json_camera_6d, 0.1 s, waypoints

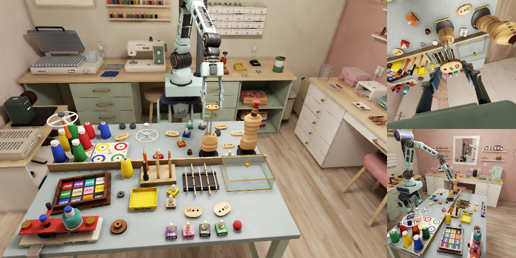R 87 -115 1083, 2 99 12, 99 -4 9, 60. Base. Camera 1683, 3 -82 -57
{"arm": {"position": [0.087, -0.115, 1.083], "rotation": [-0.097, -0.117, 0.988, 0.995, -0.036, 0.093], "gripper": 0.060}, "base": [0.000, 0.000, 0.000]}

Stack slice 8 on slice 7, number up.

{"arm": {"position": [0.086, -0.107, 1.089], "rotation": [-0.089, -0.118, 0.989, 0.996, -0.030, 0.086], "gripper": 0.051}, "base": [0.000, 0.000, 0.000]}
